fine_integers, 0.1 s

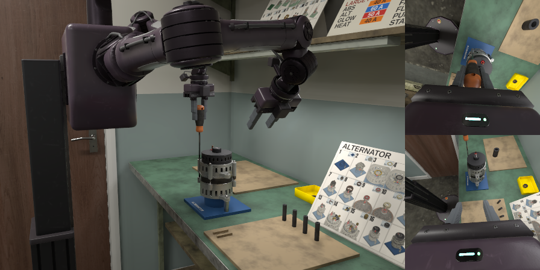R 426 -276 366, 1 71 -71, 100 -1 0, 50. L 414 113 344, 0 0 -100, 97 24 0, 31. Base. Camera -94 -1051 494, 40 90 -17, 91 -41 0
42624,-27552,36610,-17672,-17556,-7341,4979,41400,11340,34369,19332,24738,32,3145,0,0,0

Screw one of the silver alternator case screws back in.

42670,-27574,36576,-17674,-17549,-7332,4979,41354,11344,33934,24896,19146,35,2316,-12,-19,-4
